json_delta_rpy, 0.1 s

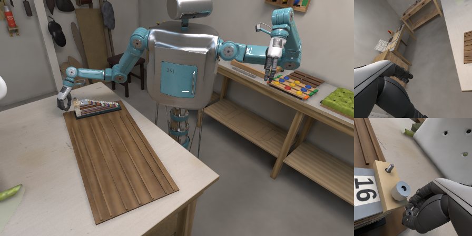R 230 -669 54, 0 0 -100, 96 -26 0, 11, tips 16 34 124, 23 61 125, 6 58 126. L 315 411 510, 0 0 -100, -100 0 0, 96, tips 15 12 123, 21 -106 124, 4 -106 125. Base. Camera 1312 241 937, -79 -15 -59, -23 97 5

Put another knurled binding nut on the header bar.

{"right": {"position": {"x": 0.6, "y": 3.3, "z": 8.4}, "rotation": {"roll": 0.3, "pitch": -0.1, "yaw": 4.2}, "grip": 0.00}}
